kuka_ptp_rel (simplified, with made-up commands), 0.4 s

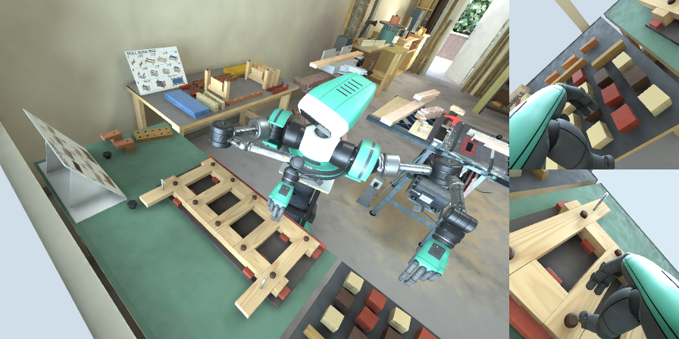R joints 111 35 -88 132 61 -96 96, 425 -23 96, 1 -1 -100, 100 -3 1, 31, tips 15 24 124, 23 69 126, 7 70 125, -10 40 66, -22 39 59. L joints 55 110 -33 110 112 -57 -9, 466 436 170, 2 1 -100, -96 28 -1, 67, tips 15 -6 124, 24 -88 125, 6 -88 125, -10 -40 66, -22 -39 60. Torso joints 162. Base. Camera 1078 53 849, -72 -24 -65, -44 89 16

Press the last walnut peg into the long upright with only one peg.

R: PTP_REL {A1 -0.77, A2 0.06, A3 -0.86, A4 0.18, A5 -1.29, A6 0.44, A7 0.37}
R: GRIP(30.3)
L: PTP_REL {A1 -0.02, A2 -0.01, A3 0.05, A4 0.03, A5 -0.04, A6 -0.02, A7 0.06}
L: GRIP(67.1)
